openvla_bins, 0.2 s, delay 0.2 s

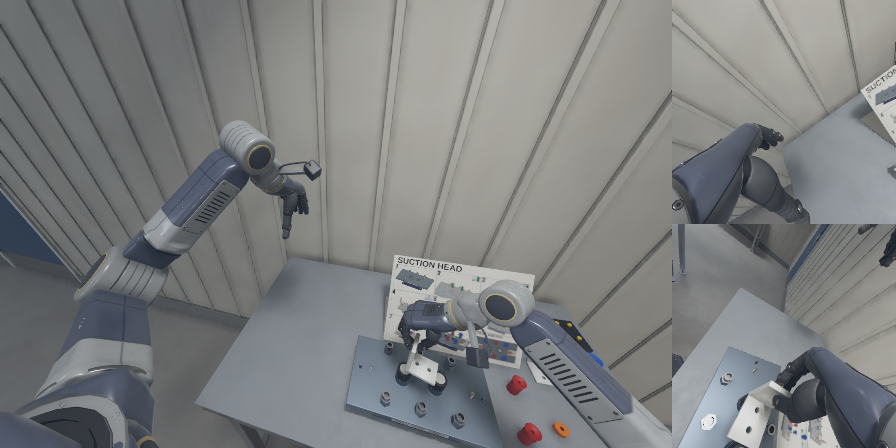R 187 285 533, 1 84 54, -86 -27 43, 4, tips 15 36 125, 24 55 126, 7 55 125, -10 42 56, -22 42 51. L -102 -7 568, 0 84 54, -25 52 -82, 96, tips 15 12 123, 21 -106 124, 4 -106 125, -13 -107 122, -28 -104 102. Base. Camera 766, 0 -84 -54

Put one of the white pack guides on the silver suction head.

91 126 138 129 114 120 0 128 128 128 128 128 128 128 128 128 128 128 128 128 128 128 128 128 128 128 128 128 255 128 128 128 128 128 128 128 128 128 128 128 128 128 128 128 128 128 128
